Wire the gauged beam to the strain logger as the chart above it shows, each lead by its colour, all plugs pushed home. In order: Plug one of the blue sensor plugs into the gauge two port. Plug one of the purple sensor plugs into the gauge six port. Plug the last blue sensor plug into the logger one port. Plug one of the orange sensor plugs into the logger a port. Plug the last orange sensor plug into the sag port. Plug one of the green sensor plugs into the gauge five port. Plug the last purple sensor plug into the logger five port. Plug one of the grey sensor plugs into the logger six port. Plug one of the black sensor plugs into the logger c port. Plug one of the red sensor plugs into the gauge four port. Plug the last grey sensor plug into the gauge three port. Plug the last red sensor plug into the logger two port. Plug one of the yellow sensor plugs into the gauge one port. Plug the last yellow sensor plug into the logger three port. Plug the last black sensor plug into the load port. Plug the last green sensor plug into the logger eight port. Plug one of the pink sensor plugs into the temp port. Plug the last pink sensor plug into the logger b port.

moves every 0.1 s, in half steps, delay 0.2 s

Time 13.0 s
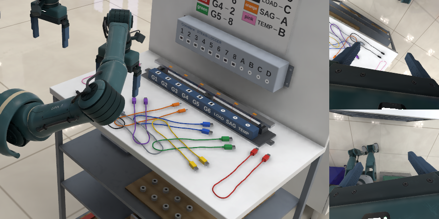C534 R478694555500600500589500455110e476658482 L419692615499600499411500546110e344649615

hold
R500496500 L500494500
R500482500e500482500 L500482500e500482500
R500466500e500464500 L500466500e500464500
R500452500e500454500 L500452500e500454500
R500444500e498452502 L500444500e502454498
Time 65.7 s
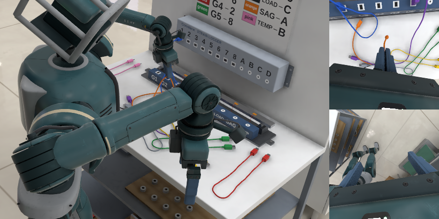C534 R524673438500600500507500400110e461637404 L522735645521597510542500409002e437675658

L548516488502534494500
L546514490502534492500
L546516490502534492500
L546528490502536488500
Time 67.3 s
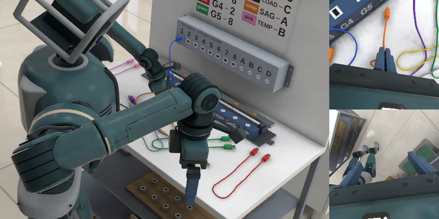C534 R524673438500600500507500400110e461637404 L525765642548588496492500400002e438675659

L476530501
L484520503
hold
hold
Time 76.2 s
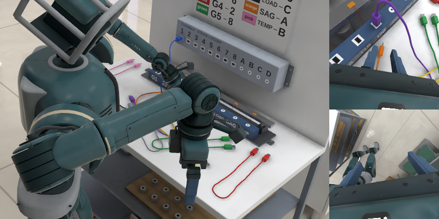C534 R524673438500600500507500400110e461637404 L548765644565575484476500403028e449682660

hold
hold
L500510500
L500522500
L500528500
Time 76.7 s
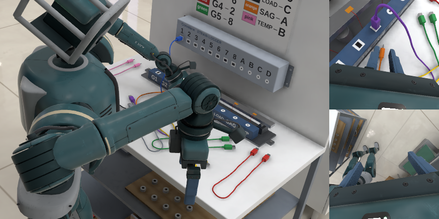C534 R524673438500600500507500400110e461637404 L549765645564575480471500404024e450683660

L500528500
L500524500
L500520500
L500514500
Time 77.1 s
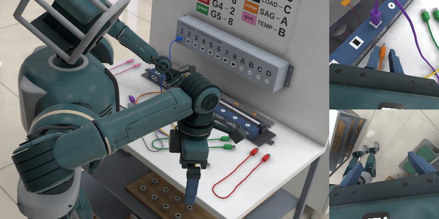C534 R524673438500600500507500400110e461637404 L550770645564575480471500404024e452685660

L500510502
hold
hold
hold
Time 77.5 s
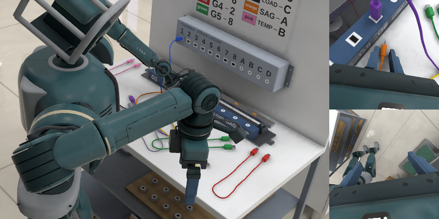C534 R524673438500600500507500400110e461637404 L549773645564575480471500404024e454686660

hold
L500502500
L500504500
L500504498
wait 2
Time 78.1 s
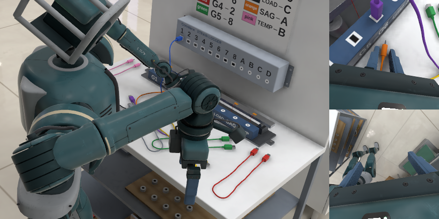C534 R524673438500600500507500400110e461637404 L549773645564575480471500404024e454687660

L500502500
L502500500500502500476
hold
hold
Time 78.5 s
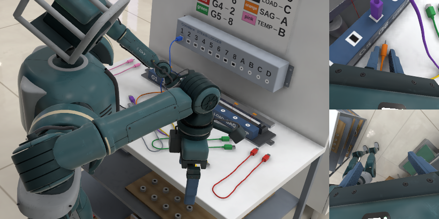C534 R524673438500600500507500400110e461637404 L549773645564575481471500404024e454687660

hold
L500498500
L500480500
L500458500
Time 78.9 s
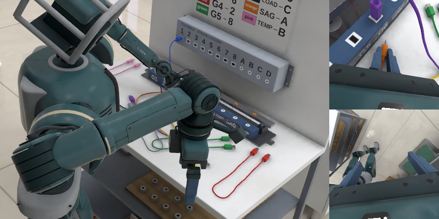C534 R524673438500600500507500400110e461637404 L550773645564575480470500405013e454687660

L500432504500498500500
L504416504500496500500
L506416506500486500500
L510426506500476500500
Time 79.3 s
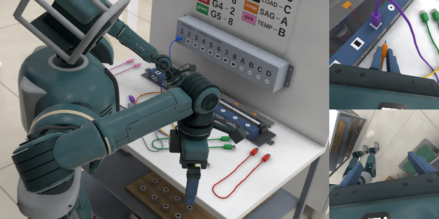C534 R524673438500600500507500400110e461637404 L550765645564574480471500404013e451684660

L516436503500468500500
L522442501500462500500
L530444499500456500500
L538444497498450498500
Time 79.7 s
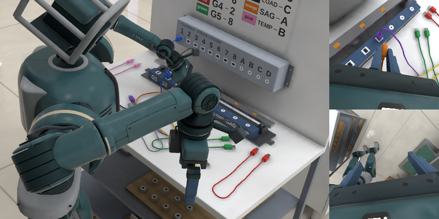C534 R524673438500600500507500400110e461637404 L552749646566575490485500401013e446679660

L546446496498444498500
L552450498500440498500e578526497
L558456500500440498500e596524490
L562462504500442498500
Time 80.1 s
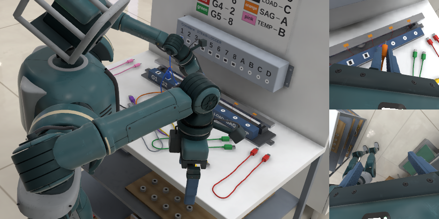C534 R524673438500600500507500400110e461637404 L560738645565575513520500402013e453682660

L562472510498446500500
L559480514498452500500
L551488520500466500500
L539494523500482500500
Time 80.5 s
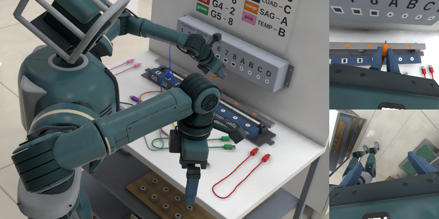C534 R524673438500600500507500400110e461637404 L572730646554575539558500419013e474687656

L521498515500492500500
hold
hold
hold
